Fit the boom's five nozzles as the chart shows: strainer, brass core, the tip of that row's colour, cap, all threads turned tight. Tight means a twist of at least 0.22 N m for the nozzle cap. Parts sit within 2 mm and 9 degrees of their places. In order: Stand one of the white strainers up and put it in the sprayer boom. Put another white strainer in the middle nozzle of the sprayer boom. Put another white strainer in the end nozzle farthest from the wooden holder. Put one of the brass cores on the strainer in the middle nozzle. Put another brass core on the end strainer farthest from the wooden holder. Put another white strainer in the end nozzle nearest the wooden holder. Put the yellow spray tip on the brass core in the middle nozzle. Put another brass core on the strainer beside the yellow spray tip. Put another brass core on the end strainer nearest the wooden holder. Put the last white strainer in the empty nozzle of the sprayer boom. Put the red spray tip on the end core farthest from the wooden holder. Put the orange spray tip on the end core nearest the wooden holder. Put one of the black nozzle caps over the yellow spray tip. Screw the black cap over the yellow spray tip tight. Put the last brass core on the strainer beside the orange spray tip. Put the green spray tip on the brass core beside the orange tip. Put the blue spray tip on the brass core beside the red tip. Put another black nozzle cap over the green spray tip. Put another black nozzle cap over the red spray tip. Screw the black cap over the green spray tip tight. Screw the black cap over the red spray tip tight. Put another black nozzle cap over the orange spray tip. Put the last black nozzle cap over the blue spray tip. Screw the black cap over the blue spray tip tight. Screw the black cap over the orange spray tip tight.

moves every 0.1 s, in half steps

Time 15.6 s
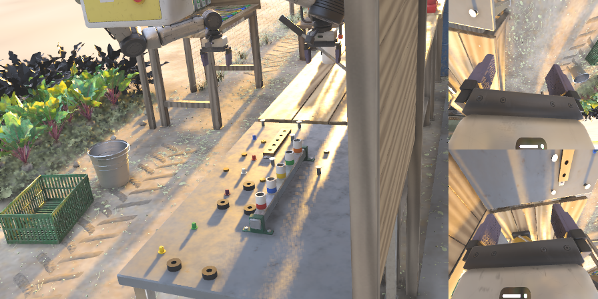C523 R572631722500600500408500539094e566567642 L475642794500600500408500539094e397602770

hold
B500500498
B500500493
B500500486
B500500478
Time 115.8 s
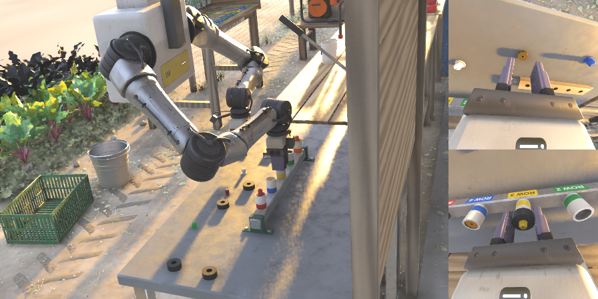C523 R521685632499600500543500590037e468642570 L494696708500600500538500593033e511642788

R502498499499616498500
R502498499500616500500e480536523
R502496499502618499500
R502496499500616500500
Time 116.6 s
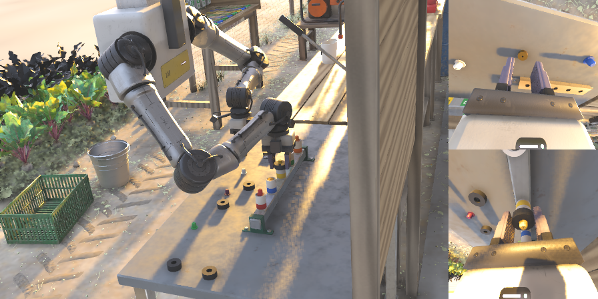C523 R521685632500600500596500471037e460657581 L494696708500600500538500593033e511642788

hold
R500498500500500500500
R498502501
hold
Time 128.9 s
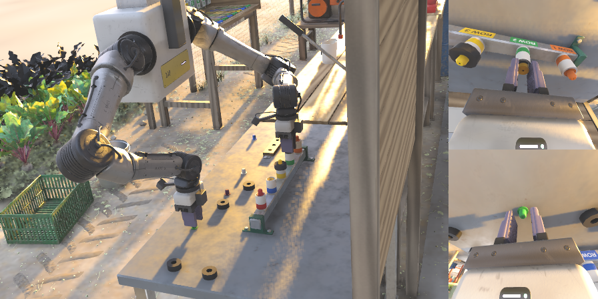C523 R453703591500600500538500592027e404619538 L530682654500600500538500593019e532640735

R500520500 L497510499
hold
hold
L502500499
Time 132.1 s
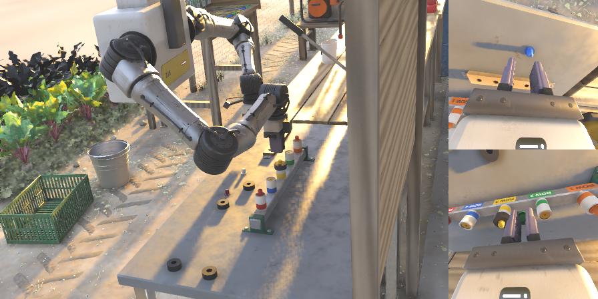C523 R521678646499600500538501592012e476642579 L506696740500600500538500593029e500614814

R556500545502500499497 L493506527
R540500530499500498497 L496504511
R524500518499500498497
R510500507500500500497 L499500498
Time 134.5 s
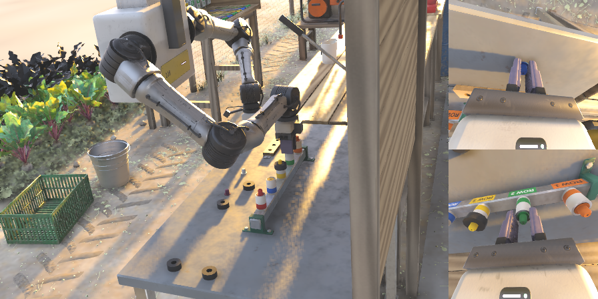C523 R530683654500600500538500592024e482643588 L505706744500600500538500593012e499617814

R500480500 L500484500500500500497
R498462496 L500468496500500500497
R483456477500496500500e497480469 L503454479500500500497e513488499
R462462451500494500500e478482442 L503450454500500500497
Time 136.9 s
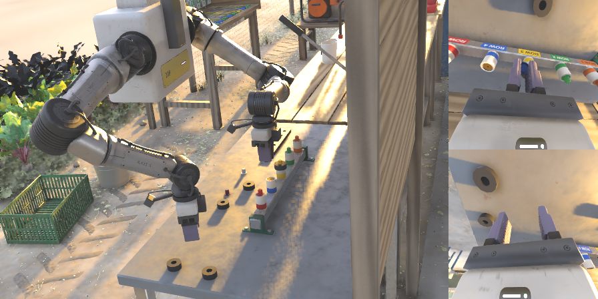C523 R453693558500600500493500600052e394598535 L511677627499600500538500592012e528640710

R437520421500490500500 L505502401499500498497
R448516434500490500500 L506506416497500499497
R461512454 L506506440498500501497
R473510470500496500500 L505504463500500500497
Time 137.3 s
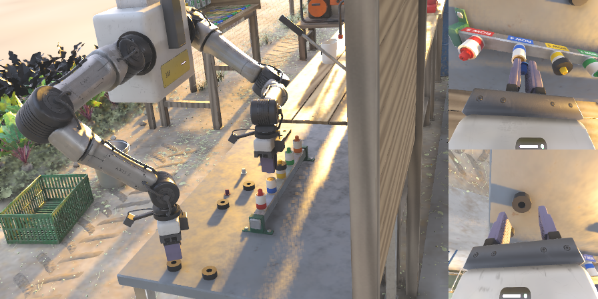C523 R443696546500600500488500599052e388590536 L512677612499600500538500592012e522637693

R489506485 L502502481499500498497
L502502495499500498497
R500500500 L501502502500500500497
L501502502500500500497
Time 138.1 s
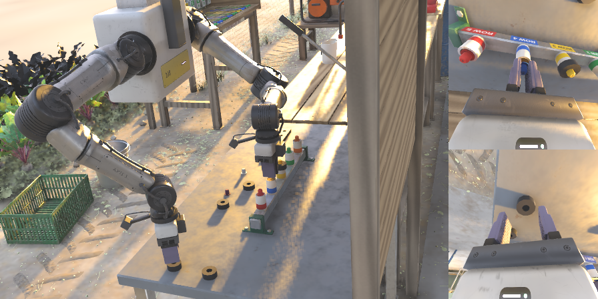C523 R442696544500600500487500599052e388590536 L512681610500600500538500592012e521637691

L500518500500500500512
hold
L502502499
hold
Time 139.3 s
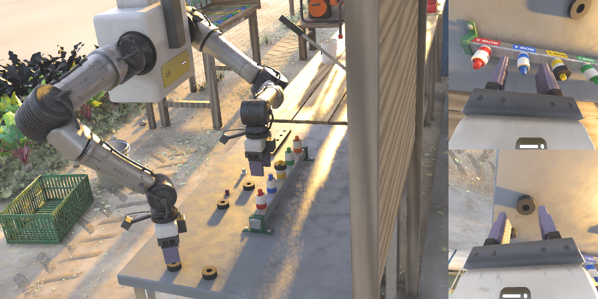C523 R442696544500600500487500599052e388590536 L503676612500600500538500592052e521638691

L404548516
L404564516
L406566517e461542502
L416560514
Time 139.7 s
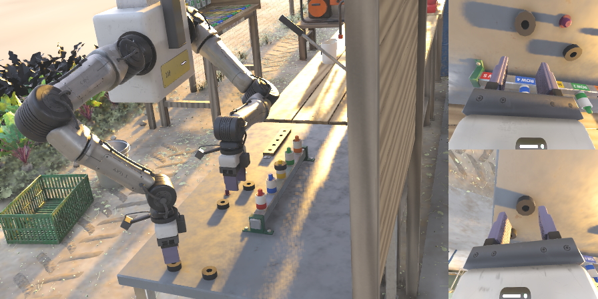C523 R442696544500600500487500599052e388590536 L486688614500600500538500592052e513647691

L431550512
L449536508
L468524506
L484512503
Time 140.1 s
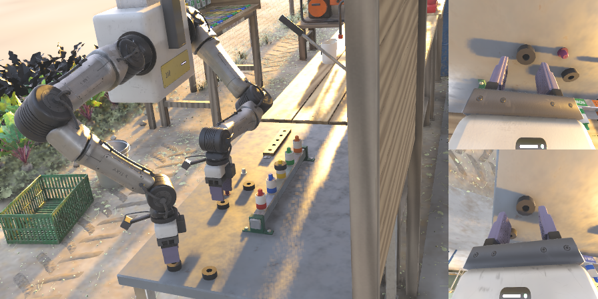C523 R442696544500600500487500599052e387590536 L474696616500600500538500592052e507652691

hold
hold
hold
R500512504 L501510506
R500522509 L502522510
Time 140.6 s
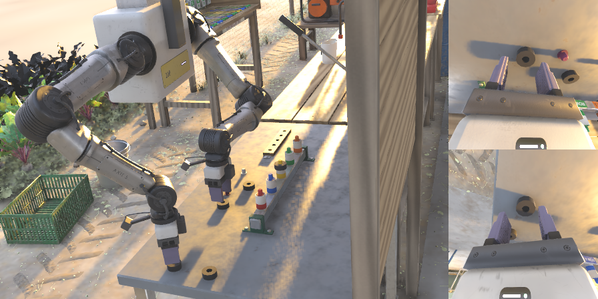C523 R442697544500600500487500599052e388590536 L474697617500600500538500592052e506653692

R500526509 L502528508
R500524504 L502526504
R500526500 L500526500
R500528500 L500528500
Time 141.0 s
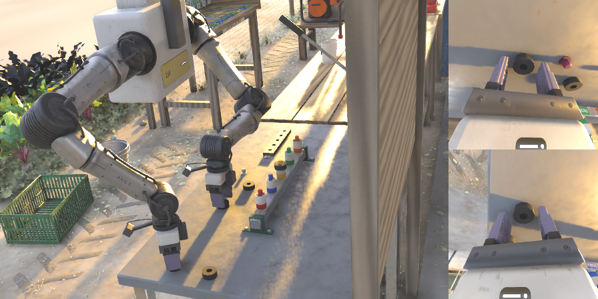C523 R442703545500600500487500599052e390594535 L474703618500600500538500592052e505654693

R500524500 L500522500
R500516500500500500474 L500516500500500500474
R500508500
hold
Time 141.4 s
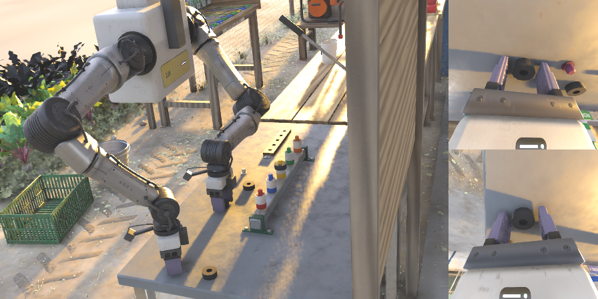C523 R442706545500600500487500599052e391597535 L474706618500600500538500592052e504655694

hold
hold
hold
hold
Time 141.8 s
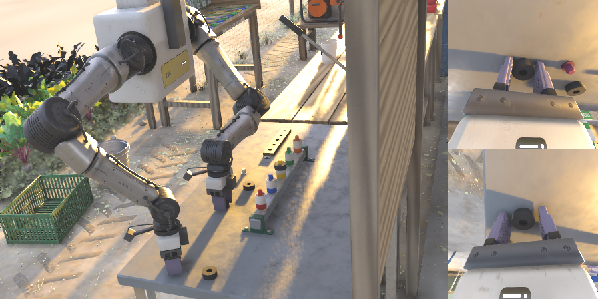C523 R442706545500600500487500599049e391597535 L474706618500600500538500592038e504655694

hold
hold
hold
R500498500 L500498500
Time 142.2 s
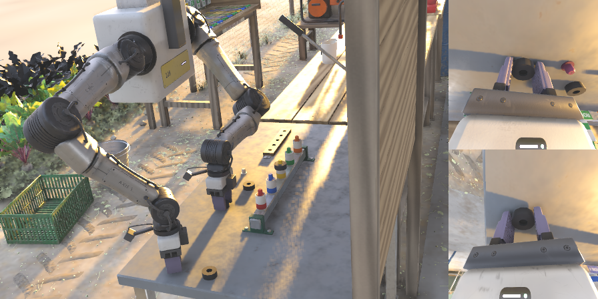C523 R442706545500600500487500599038e391597535 L474706618500600500538500592037e504655694

R500484500 L500486500
R503468501500496500500 L503470501
R515452509500480500500 L512452508500494500500e525484506
R532444521500458500500 L528440518500486500500
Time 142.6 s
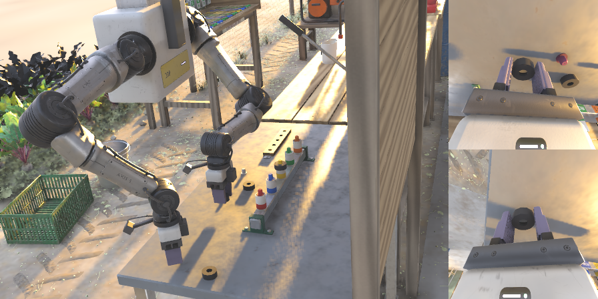C523 R443699546500600500478500597038e389593535 L475699619500600500536500593037e506654694

R555448539500428500500 L552444531500474500500
R572460551500404500500 L566454542500466500500
R579468556500392500500 L573460548500464500500
R579468556500388500500 L574460547500464500500
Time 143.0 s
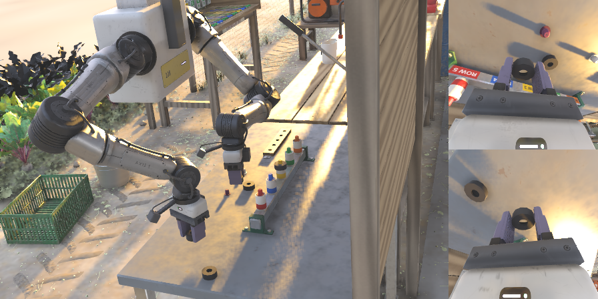C523 R458690557500600500421500562038e393597535 L489689627500600499513501599037e514653703

R580468556500388500500 L574462545502462499500
R580468556500390500500e562544496 L574462545502462499500e546476552
R579468556500390500500e569540497 L574462547500462500500e558460550
R580466556499388498500e574538499 L577460548500462500500e564446552
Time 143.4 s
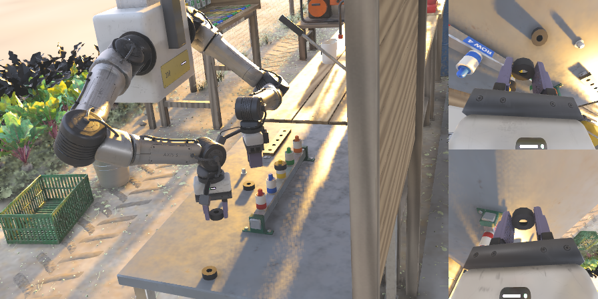C523 R472684566500600500400500497038e405606534 L502682636500600500489500599037e523648714

R581468557500388500500 L576468546500462500500e549458554
R579468556500390500500 L574476545500464500500
R579470556500390500500 L572484546500464500500
R576472555500392500500 L570486547500464500500
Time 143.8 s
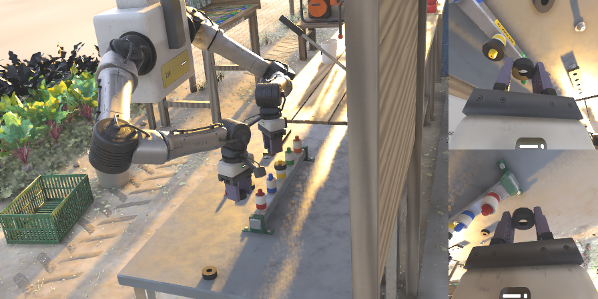C523 R491677580500600500440500420038e422613535 L519676647500600499460501592037e531642726

R569482550500404500500 L563492542502466499500
R559492541500418500500 L555498534502472499500
R541500527500440500500 L539500524500480500500
R526500519501460497500 L525500515500488500500
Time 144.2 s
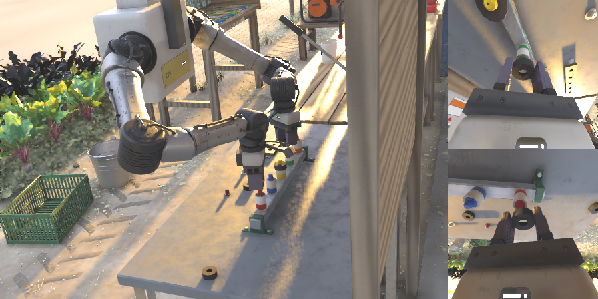C523 R502675588500600500488500401038e437617539 L530675653500600500444500583037e532641734

R513500509499480498500 L512500508500494500500
R503500503500494500500
hold
hold
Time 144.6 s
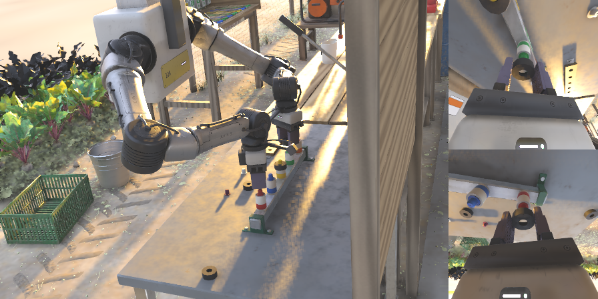C523 R503675588500600500494500400038e439617539 L531675654500600500443500582037e532641735

hold
hold
R500514500 L500514500
R499526498500498500500 L500526500
R500534500500494500500 L498534501500494500500
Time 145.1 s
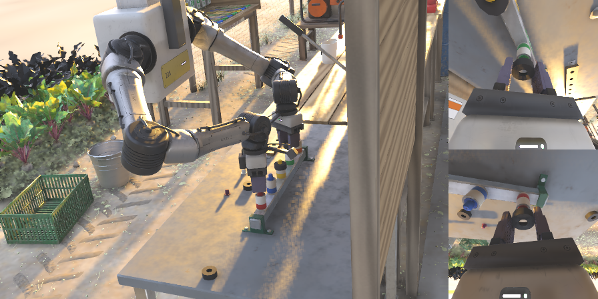C523 R503678588500600500494500400038e438618539 L531678654500600500443500582037e531642735

R500532500500488500500 L498532501500486500500
R500524500500470500500 L500524500500470500500e489512501
R500514500500454500500 L500514500500454500500
R502506499499444498500 L500506500500446500500
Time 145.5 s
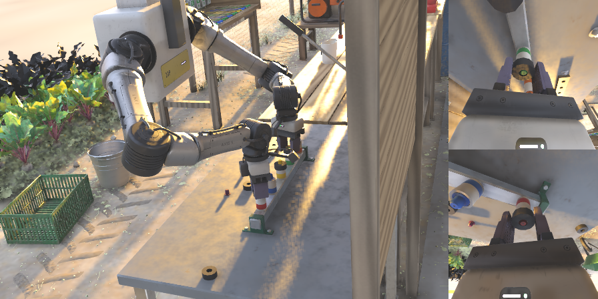C523 R503683588500600500514500401038e439619540 L531682654500600500428500569037e529645735

R500502500500448500500 L500506500500448500500
R499500498500466500500 L499506498499464498500
hold
hold
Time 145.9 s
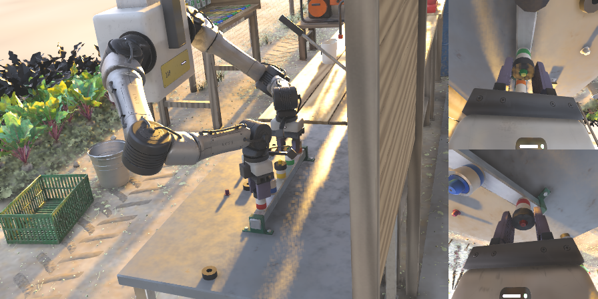C523 R503683588500600500539500408038e439618540 L531683654500600500412500548037e526648735

hold
hold
hold
hold
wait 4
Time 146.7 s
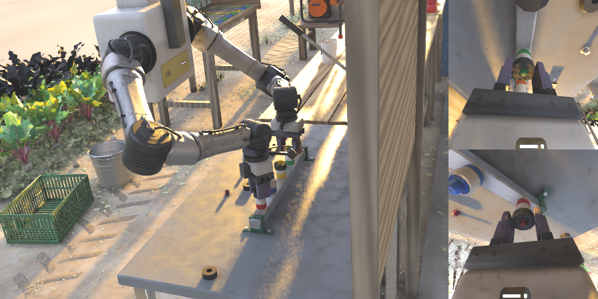C523 R503683588500600500538500408038e439618540 L531683654500600500413501549037e526648735

R498502496 L499502498
R498504496500506500500 L499504498500506500500
R498504496500534500500 L499504498500534500500
R498502496500568500500 L499504498500568500500e522474501
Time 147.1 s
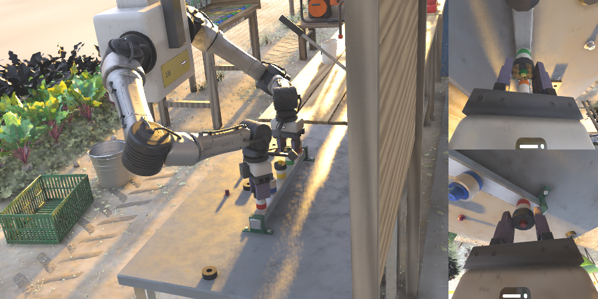C523 R503684588501600500524500403038e439619540 L531683654500600499421501561037e527647735

R498502496500596500500e496508502 L499504498500596500500
R497502497500610500500 L499504498501610502500
R497502497500616500500 L499504498501616502500
R497502499501618502500 L499504498500618500500
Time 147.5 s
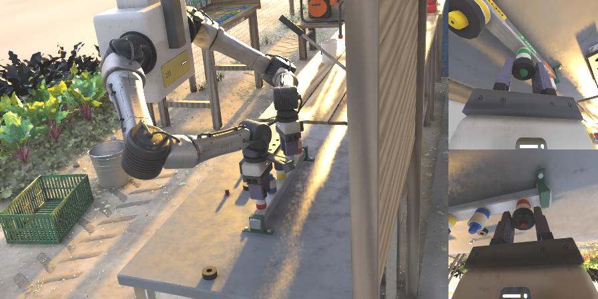C523 R503684588501600500449500414038e438621541 L531683654499600499486500599037e533640736

R497502499501620502500 L499504498500618500500e525460497
R497502499500618500500 L499502498502618499500
R497502499500618500500 L499502498500618500500
R497502499500618500500 L499502498500618500500
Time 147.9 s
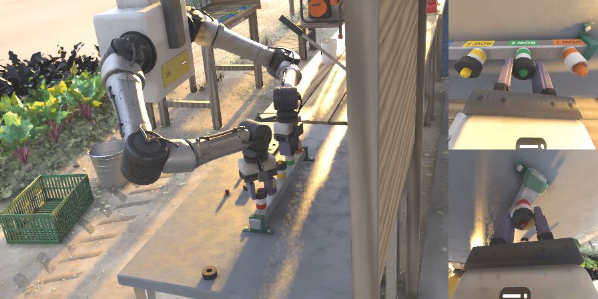C523 R503684588500600500402500481038e436625542 L531683654499600500565501576037e537633735

R497502499500618500500 L500502500500618500500e519464493
R499502498500616500500 L500502500500618500500
R499502498500616500500 L500502500500616500500
R499500498500618500500 L500502500500616500500e515466493
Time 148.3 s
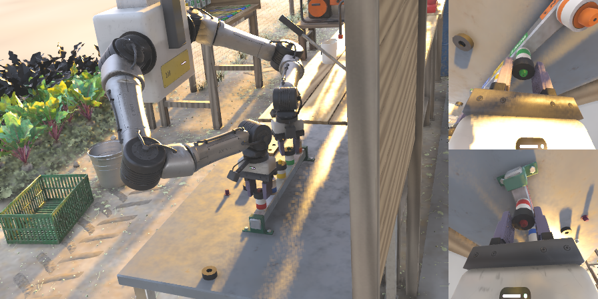C523 R503684588500600500414500551038e435630544 L530684654500600500599500514037e541626734

R499500498500618500500 L500502500500618500500
R499500498500618500500 L501502502500618500500
R499500498500616500500 L503502501500616500500
R501500497500616500500e492520510 L503502501500616500500e512468492
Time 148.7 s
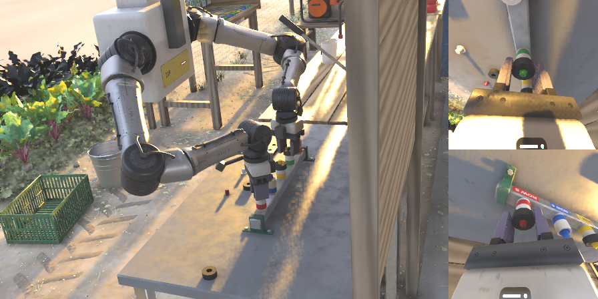C523 R503684588499600500490500599038e433635546 L530684654500600500570500428037e543619732

R501500497500618500500 L503502501500618500500
R501500497500618500500 L503502501500618500500
R501500497500616500500 L504500500500616500500
R501500497499616498500 L504500498500616500500
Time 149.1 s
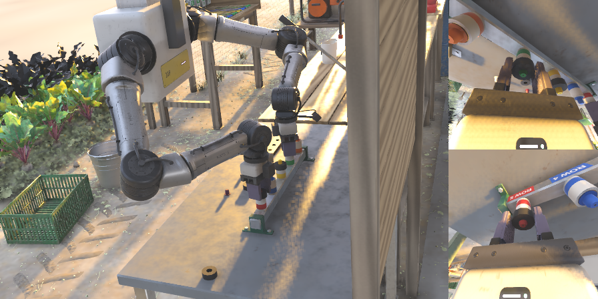C523 R503684588500600500567500574038e431640549 L530684654500600500493500400037e545613730

R501500497500618500500 L504500498500616500500e508468490
R501500497500618500500 L504500498500616500500
R500500496500616500500e490530522 L504500498500618500500
R500500496500614500500 L504500498500616500500
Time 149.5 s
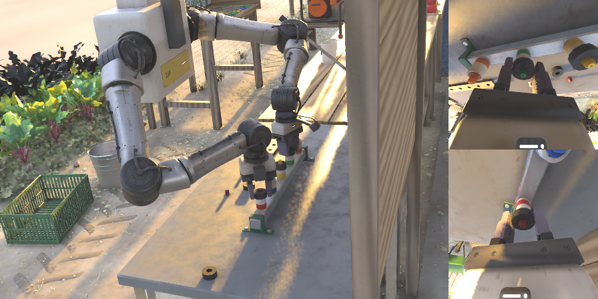C523 R503684588500600501600500501038e429647554 L530684654501600500421501438037e547608728

R500500496500606500500 L504500498500604500500
R498500496498590501513 L503500497500588500514
R498500496498554501500 L503500497500554500500
hold
